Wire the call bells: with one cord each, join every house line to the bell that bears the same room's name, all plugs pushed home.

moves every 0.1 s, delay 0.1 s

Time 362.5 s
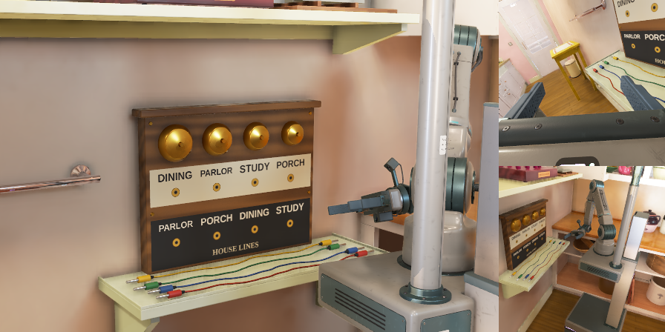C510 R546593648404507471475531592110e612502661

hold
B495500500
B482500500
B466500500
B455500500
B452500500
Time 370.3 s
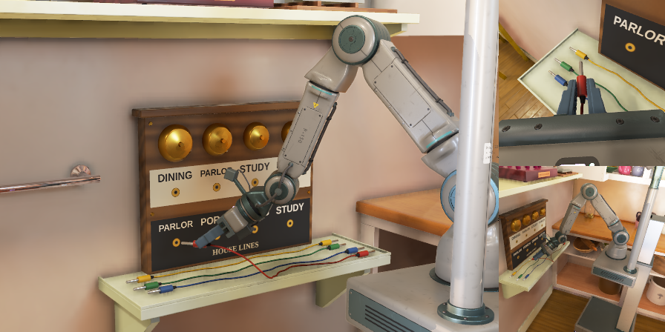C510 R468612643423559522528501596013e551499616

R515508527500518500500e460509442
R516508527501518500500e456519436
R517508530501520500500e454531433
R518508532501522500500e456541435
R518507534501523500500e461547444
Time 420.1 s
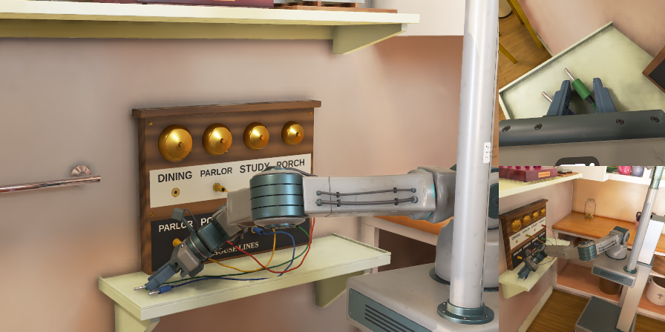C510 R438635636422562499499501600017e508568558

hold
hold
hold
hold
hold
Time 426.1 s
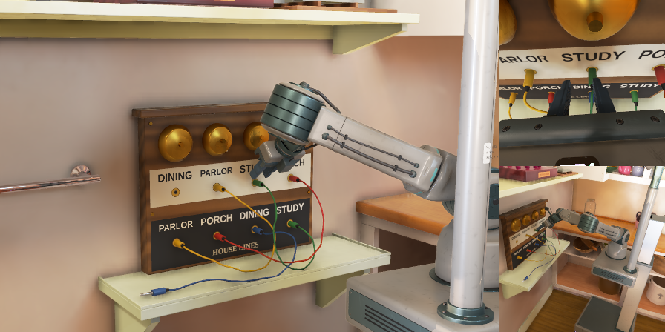C510 R499581689450563560578501563030e515530568

R467509451501477501500e504499478
R466516452500477501500e502503484
R465523455500477501500e498510489
R464527457500476501500e495514494
R464531460500477501500e494515498
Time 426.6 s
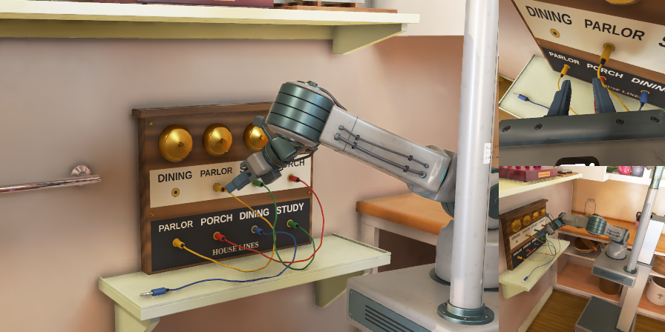C510 R482586663429561536546501589030e517531556

R464533462500478501500e493518500
R465535463500478501500e491523503
R466536464500478501500e491524505
R466537465500478501500e491525507
R468538467500478501500e491527508
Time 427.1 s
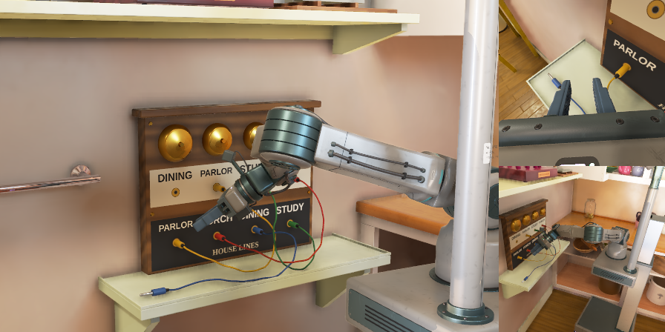C510 R463604642420559504506501600030e513541556

R473541472500480501500e491529511
R479540479500484501500e492530511
R486532487499490501500e494526510
R491522492499495501500
R495511496
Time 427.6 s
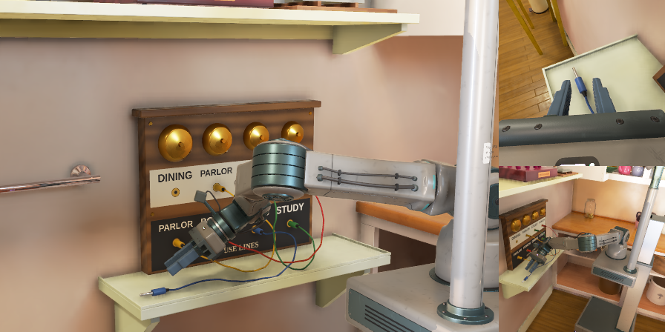C510 R449625628421558478474501597030e508556561

hold
hold
hold
hold
R496507499
R492515498
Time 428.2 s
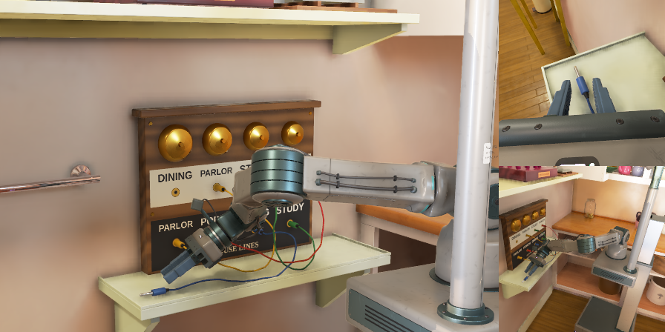C510 R448627627421558477473501596030e508558562

R491518498
R492516498e499512500
R495509499501500500500
hold
hold
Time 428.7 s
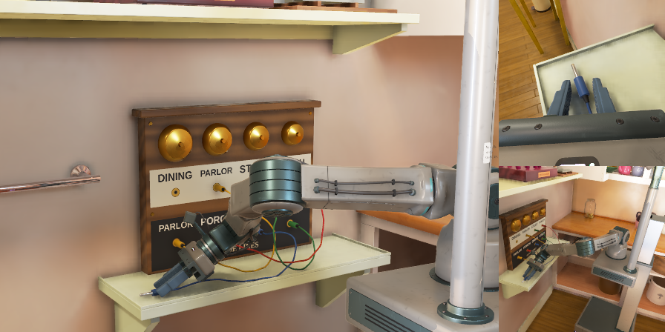C510 R444635626422558477473501596030e508563562

R501500500500500500470
hold
hold
hold
hold
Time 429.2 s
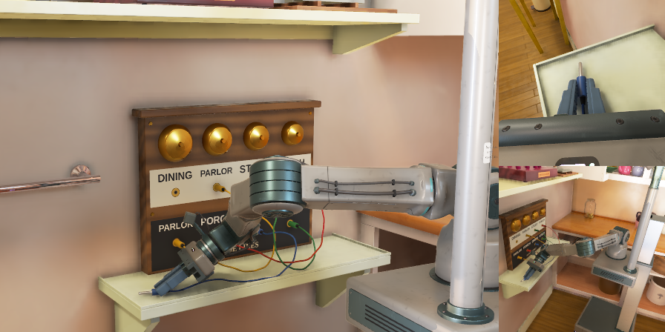C510 R444635626422558477472500596013e508563562

hold
R504491502500503500500
R508481504500506500500
R510469505500512500500e506476482
R510462508500518500500e509472475
R509461512500523500500e512470472
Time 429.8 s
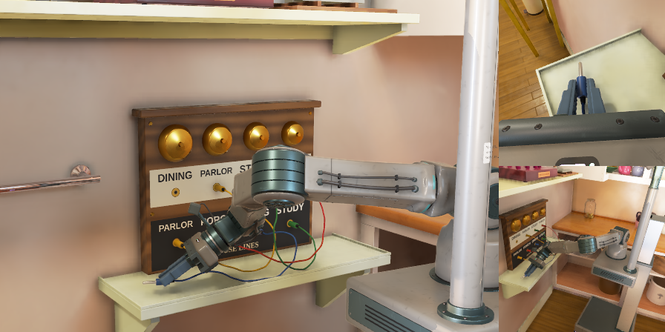C510 R447625628419558488486501599013e510553555

R509463518500526500500e514469472
R510466522500527500500e515471474
R510468524500528500500e515474479
R511469526500528500500e514476483
R511469527500528499500e514475488
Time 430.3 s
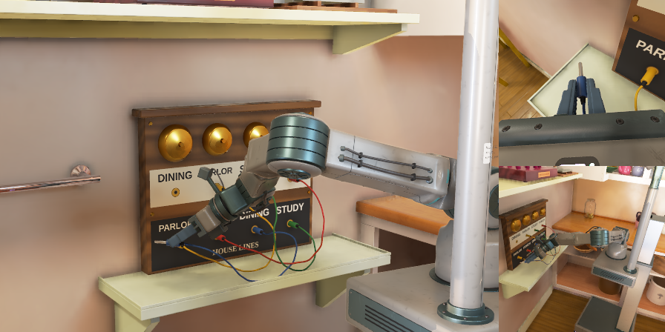C510 R452607639423558527534501594013e517538543

R511470528500528499500
R511470528500527500500
R511472525500526500500
R509476523500523499500
R502485520501517499500
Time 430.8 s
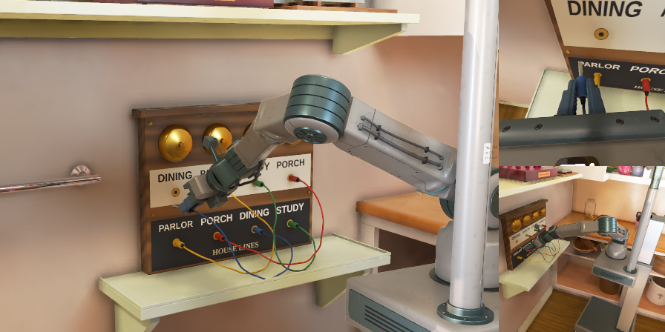C510 R458592652443559557572502569013e524524544

R496493518501511500500
R495497510501506501500
hold
hold
hold
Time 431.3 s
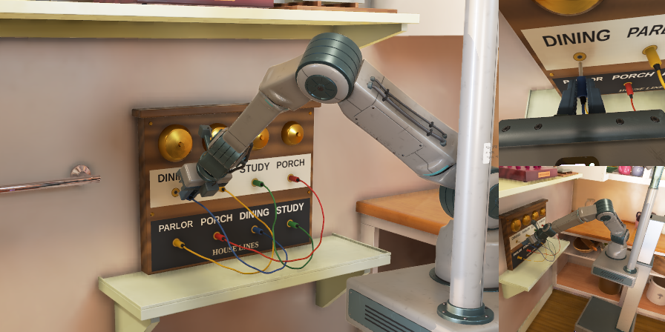C510 R458588659455558568584501555013e529510557

hold
hold
hold
R497501505
R494501510
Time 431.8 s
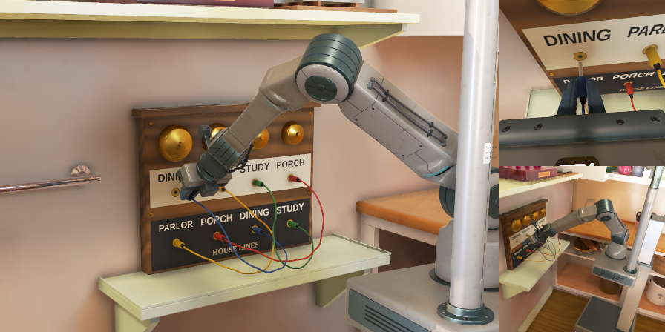C510 R458588659455558568584501555013e529511557

R493500513
R492499513e506487534
R491500514e509484544
R489499516
R487499520
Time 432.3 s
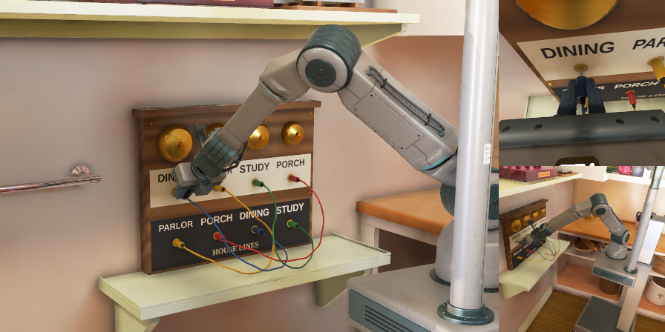C510 R454589664455558568584501555013e531505572

R487499519
R488499517
R492500513
R498499503
R502499498
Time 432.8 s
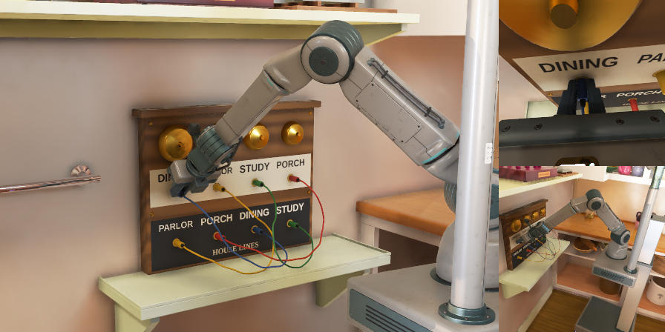C510 R451588668455560567584501555013e532504582

R503499497
R503499497
hold
hold
R503499498500501500521
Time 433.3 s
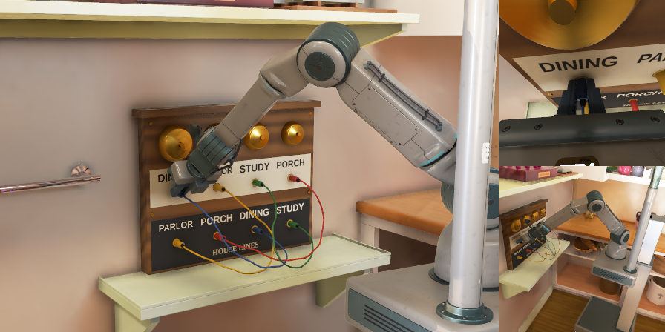C510 R451588668455558567583502555013e531505578

R503499497
hold
hold
R500501501
hold
